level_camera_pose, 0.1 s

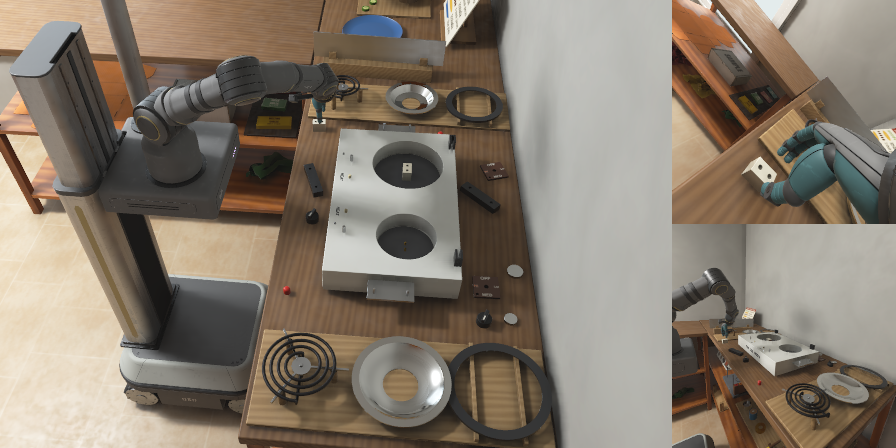R -49 1084 1391, 0 100 0, 0 0 100, 38, tips 13 14 104, 18 65 105, 3 65 105. Base. Camera 1140, 0 74 67, 100 0 0
R488771598500600500500500600038t500500500i500500500m500500500 B500500500

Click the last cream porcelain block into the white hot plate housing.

R487776598500600500500500600039t500499500
